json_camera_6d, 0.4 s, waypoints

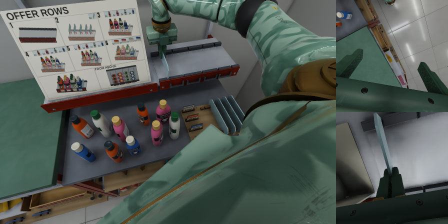R -24 -250 655, -1 51 86, 97 -22 14, 3. L -474 144 30, -1 55 83, -40 76 -51, 110. Base. Head -41 56. Camera 1455, 0 -55 -83
{"right": {"position": [-0.024, -0.250, 0.655], "rotation": [-0.261, -0.830, 0.493, 0.965, -0.222, 0.138], "gripper": 0.003}, "left": {"position": [-0.474, 0.144, 0.030], "rotation": [0.918, 0.336, -0.212, -0.397, 0.764, -0.508], "gripper": 0.110}, "base": [0.000, 0.000, 0.000], "head": [-0.717, 0.986]}

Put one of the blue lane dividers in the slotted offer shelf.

{"right": {"position": [-0.024, -0.248, 0.657], "rotation": [-0.261, -0.831, 0.492, 0.965, -0.222, 0.137], "gripper": 0.000}, "left": {"position": [-0.474, 0.144, 0.030], "rotation": [0.918, 0.336, -0.212, -0.397, 0.764, -0.508], "gripper": 0.110}, "base": [0.000, 0.000, 0.000], "head": [-0.717, 0.986]}
